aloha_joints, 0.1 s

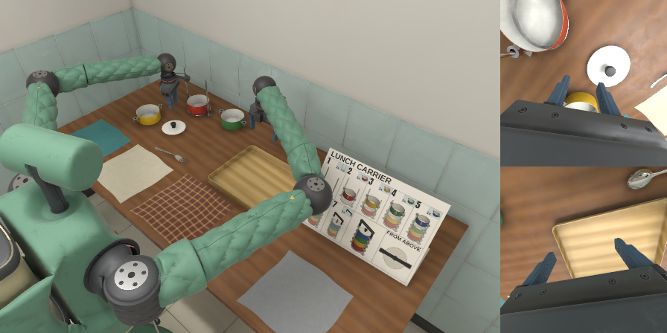R joints 90 18 -81 79 88 -98 61, 878 41 949, 0 0 -100, 0 -100 0, 110. L joints 105 63 -109 85 97 -84 -41, 833 566 883, 1 -1 -100, -88 -47 0, 50. Torso joints 532. Base. Camera -102 -771 1931, 55 49 -68, 67 -75 -1
[1.837, 1.096, -1.911, 1.488, 1.697, -1.462, -0.719, 0.46, 1.578, 0.319, -1.417, 1.386, 1.541, -1.719, 1.065, 1.00, 0.532, 0.000, 0.000, 0.000]

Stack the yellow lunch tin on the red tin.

[1.836, 1.110, -1.908, 1.497, 1.692, -1.464, -0.609, 0.46, 1.578, 0.318, -1.417, 1.386, 1.541, -1.719, 1.065, 1.00, 0.532, 0.000, 0.000, 0.000]
